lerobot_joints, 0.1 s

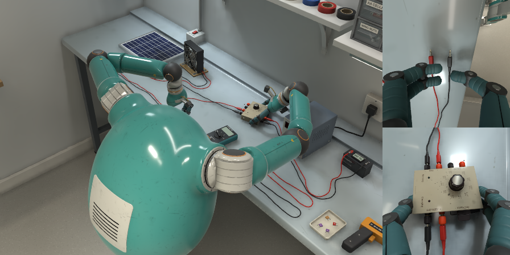R joints 85 22 -48 47 -84 75 -159, 599 59 20, -9 63 -77, 99 17 3, 103, tips 0 -60 146, 12 60 147, -12 61 146. L joints 49 82 -35 139 -102 87 -119, 344 273 28, 11 -1 -99, -99 10 -11, 13, tips 0 15 130, 12 -14 131, -12 -15 131. Torso joints 451. Base. Camera -608 -735 1147, 54 54 -65, 70 -72 -1
{"right_j1.pos": 84.9, "right_j2.pos": 21.7, "right_j3.pos": -47.6, "right_j4.pos": 46.8, "right_j5.pos": -83.9, "right_j6.pos": 74.5, "right_j7.pos": -158.6, "right_grip.pos": 82, "right_thumb_x.pos": 0.0, "right_thumb_y.pos": -59.7, "right_thumb_z.pos": 145.9, "right_index_x.pos": 11.5, "right_index_y.pos": 60.1, "right_index_z.pos": 146.6, "right_middle_x.pos": -11.5, "right_middle_y.pos": 60.8, "right_middle_z.pos": 146.1, "left_j1.pos": 48.8, "left_j2.pos": 82.5, "left_j3.pos": -34.9, "left_j4.pos": 138.6, "left_j5.pos": -101.7, "left_j6.pos": 87.5, "left_j7.pos": -119.4, "left_grip.pos": 10, "left_thumb_x.pos": 0.0, "left_thumb_y.pos": 15.4, "left_thumb_z.pos": 129.7, "left_index_x.pos": 11.5, "left_index_y.pos": -14.3, "left_index_z.pos": 130.6, "left_middle_x.pos": -11.5, "left_middle_y.pos": -14.6, "left_middle_z.pos": 130.6, "t1.pos": 451.3, "forward.pos": 0.0, "left.pos": 0.0, "turn_left.pos": 0.0}

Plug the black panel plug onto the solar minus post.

{"right_j1.pos": 85.2, "right_j2.pos": 21.1, "right_j3.pos": -47.6, "right_j4.pos": 45.0, "right_j5.pos": -83.4, "right_j6.pos": 75.4, "right_j7.pos": -159.0, "right_grip.pos": 70, "right_thumb_x.pos": 0.0, "right_thumb_y.pos": -14.7, "right_thumb_z.pos": 142.1, "right_index_x.pos": 11.5, "right_index_y.pos": 19.5, "right_index_z.pos": 143.9, "right_middle_x.pos": -11.5, "right_middle_y.pos": 20.9, "right_middle_z.pos": 145.3, "left_j1.pos": 48.1, "left_j2.pos": 83.2, "left_j3.pos": -34.7, "left_j4.pos": 138.6, "left_j5.pos": -101.4, "left_j6.pos": 86.8, "left_j7.pos": -120.0, "left_grip.pos": 10, "left_thumb_x.pos": 0.0, "left_thumb_y.pos": 16.1, "left_thumb_z.pos": 129.4, "left_index_x.pos": 11.5, "left_index_y.pos": -14.5, "left_index_z.pos": 130.7, "left_middle_x.pos": -11.5, "left_middle_y.pos": -14.7, "left_middle_z.pos": 130.7, "t1.pos": 451.0, "forward.pos": -0.1, "left.pos": 0.1, "turn_left.pos": 0.0}
